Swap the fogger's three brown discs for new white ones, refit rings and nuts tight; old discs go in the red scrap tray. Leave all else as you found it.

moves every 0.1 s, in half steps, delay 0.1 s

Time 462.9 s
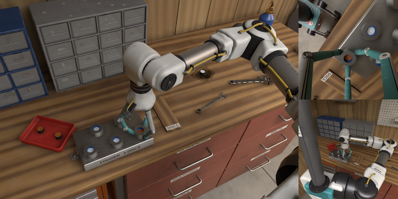C546 R495671374500600499435501576036t500476699i520513699m478512699e579604411

R499496498501360502500i485489494m517491494e503510501
R499496498501358502500t500516495i482488493m520490493
R499496498502358499500t500517495i480487492m521489493
R499496498502358499500t500516496i482488493m519490494
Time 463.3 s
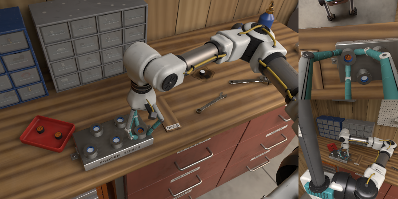C546 R496671374500600499400500502035t500476699i520512699m479512699e579606412

R499496498500358500500t500517495i479486492m521489493e500510500
R499498498500358500500t500518494i478486491m522488492
R499496496500358500500
R499496496500358500500t500515496i481488493m518489494
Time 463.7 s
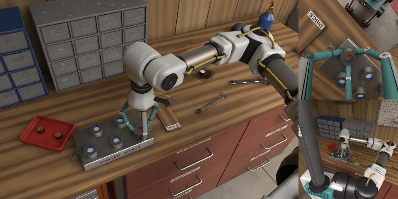C546 R496671374500600500433500426035t500477698i521512699m479513699e579608412

R499496496500358500500t500512497i485489494m514491495e500508500
R499496496500358500500
R499496496501358502500
R499498496501358502500m515491495
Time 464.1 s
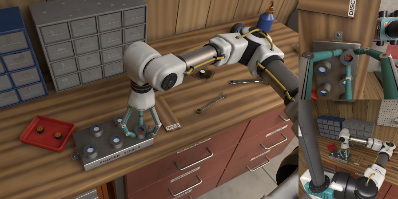C546 R496671374500600500512499401036t500476699i521512699m479512699e578609411

R499498496500358500500e503506501
R499496496502358499500t500512497
R499496496502358499500
R499496496500358500500
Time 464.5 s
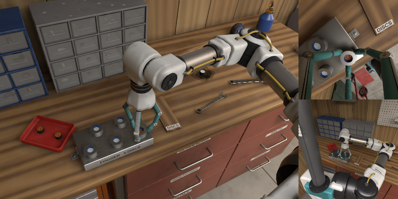C546 R496671374500600500583500444036t500476699i521512699m479512699e578611411

R499496496500358500500
R499496496500366500500e503506501
R500498496500406500500
R500498496500452500500
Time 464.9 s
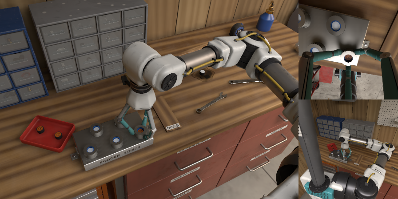C546 R495671374500600500597500523036t500476699i521512699m479512699e578613411

hold
hold
hold
R499496498500502500500t500509498i488492496m511493496
R499496498500512500500t500503499i496497499m504498499
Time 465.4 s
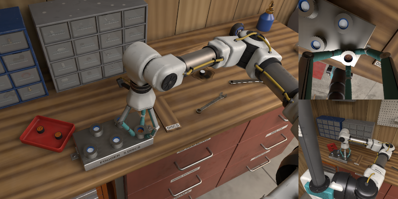C546 R496671374500600500594500535036t500476699i521512699m479512699e578612411

R499496498500552500500t500499500i501500500m499500500
R499498496500594500500t500499500i501501500m499500500
R499498496500624500500t500499500i501502500m498500500
R499498498502636499500t500498500i501502500m498500500e505492502
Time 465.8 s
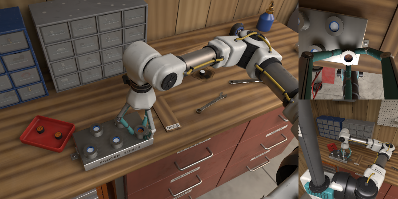C546 R495670374500600499600500500040t500475699i523512700m477514699e578612411

R501498497502638499500t500498500i501501500
R501498497502640499500i502501500m499501500
R499498496500640500500t500499500m499501500
R499498498500640500500t500499500e504490500
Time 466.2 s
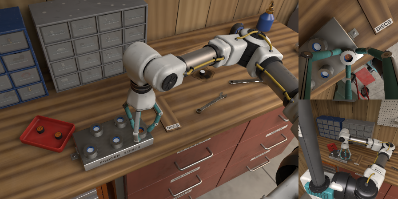C546 R496670374500600500567500426044t500472699i525514700m476514699e578611411

R499498498500638500500t500499500m499500500
R499498498500638500500
R500498496500638500500
R499498498500640500500e504490500
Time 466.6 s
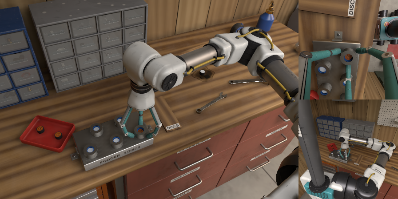C546 R495670374500600500490500401046t500471699i526514700m475514699e578609411

R499498498500640500500
R499498498500638500500t500499501
R500498496500638500500
R500498496500638500500e504486500
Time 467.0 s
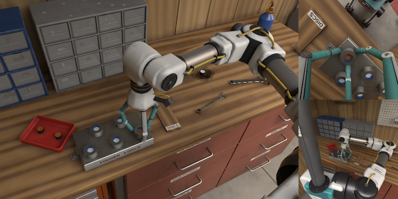C546 R495670374500600500419500441046t500470700i526514700m475514699e579608411

R500498496500640500500
R499498498500640500500
R499498498500640500500
R499498498500638500500
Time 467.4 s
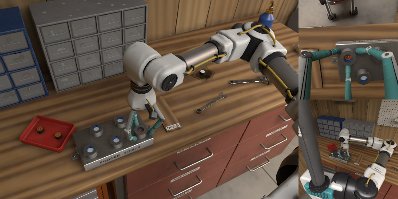C546 R496670374500600500402500521046t500470700i526514700m475514699e579605411

R499498498500638500500e504488500
R499498498500632500500t500504500i497499500m502499500
R499498498500600500500t500506500i495498500m504498500
R499496496500560500500t500506500i495497500m504498500
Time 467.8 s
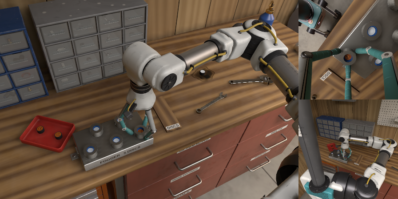C546 R495671375500600500448500585043t500473700i524514700m476514699e579603411

R500498496500528500500t500501499i496497500m504498500
Rt500504499i496498499m503498499
R499498498t500512497i487494496m511492497
R499498498500492500500t500518495i479489492m519487493
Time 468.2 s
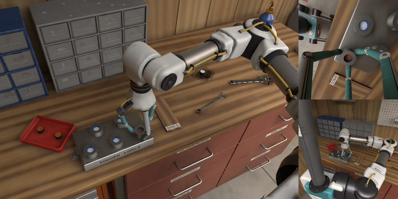C546 R495670374500600500465500594038t500475700i522512700m478513699e579603411

R499498498500452500500t500519494i476487491m522486492
R499498498500406500500t500519494
R499496498500374500500m523488492e503508501
R499496498501362502500
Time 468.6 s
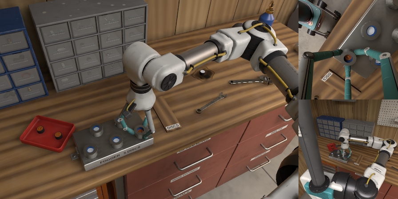C546 R495671374500600500435501576035t500477699i520512699m478512699e579604411

R499496498501358502500
R499496498501358502500
R497496499500358500500
R497496499502358499500e498510501
